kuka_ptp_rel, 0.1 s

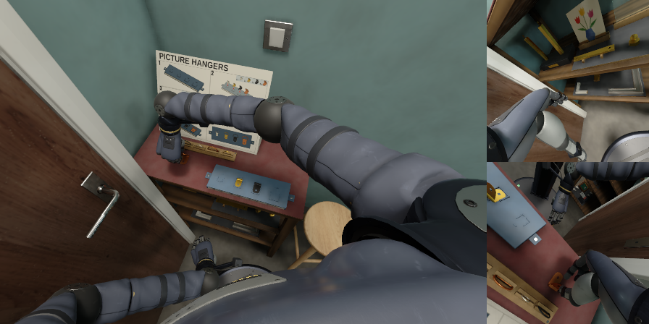R joints 68 -1 -86 45 85 -72 -108, 596 24 918, 44 -10 -89, -75 51 -42, 5, tips 15 32 124, 16 61 125, 7 43 74, -10 40 66, -22 39 60. L joints 27 14 -114 72 -16 -64 121, 291 45 641, 0 0 -100, -100 0 0, 96, tips 15 12 123, 21 -106 124, 4 -106 125, -13 -107 122, -28 -104 102. Torso joints 838. Base. Head -22 57. Camera 115 -26 1535, 50 -20 -84, -37 -93 0

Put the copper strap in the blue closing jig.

R: PTP_REL {A1 0.00, A2 0.03, A3 0.00, A4 0.07, A5 -0.01, A6 0.00, A7 0.04}
R: GRIP(4.8)
